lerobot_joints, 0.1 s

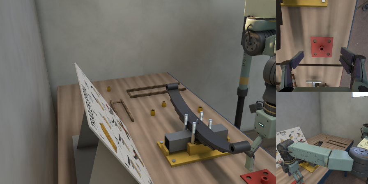R joints -79 95 88 81 85 93 104, 692 369 69, 0 0 -100, -96 27 0, 104. Torso joints 620. Base. Camera 1268 666 515, -49 -78 -39, -84 54 -3
{"j1.pos": -78.8, "j2.pos": 95.3, "j3.pos": 87.9, "j4.pos": 80.5, "j5.pos": 85.3, "j6.pos": 92.7, "j7.pos": 103.8, "grip.pos": 87, "t1.pos": 620.4, "forward.pos": 0.0, "left.pos": 0.0, "turn_left.pos": 0.0}

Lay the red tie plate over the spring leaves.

{"j1.pos": -78.7, "j2.pos": 95.1, "j3.pos": 88.1, "j4.pos": 80.4, "j5.pos": 85.6, "j6.pos": 92.4, "j7.pos": 104.5, "grip.pos": 88, "t1.pos": 620.4, "forward.pos": 0.0, "left.pos": -0.1, "turn_left.pos": 0.0}
